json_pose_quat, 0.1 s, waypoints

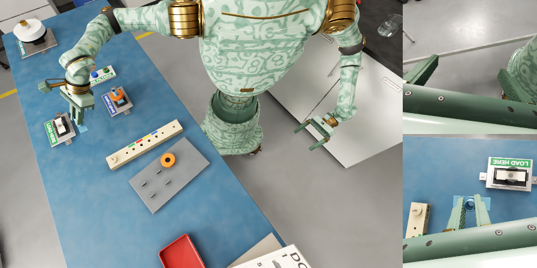R 341 -637 969, 40 -40 -82, -66 -75 4, 17. L 314 288 667, 39 -75 -52, -91 -25 -32, 110. Base. Camera 713 -192 1570, -44 -1 -90, 2 100 -3
{"right": {"position": [0.341, -0.637, 0.969], "rotation": [0.124, 0.895, -0.331, 0.272], "gripper": 0.017}, "left": {"position": [0.314, 0.288, 0.667], "rotation": [0.167, 0.646, -0.588, 0.458], "gripper": 0.110}, "base": [0.000, 0.000, 0.000]}

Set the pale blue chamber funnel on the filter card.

{"right": {"position": [0.310, -0.747, 0.941], "rotation": [0.146, 0.883, -0.341, 0.288], "gripper": 0.014}}
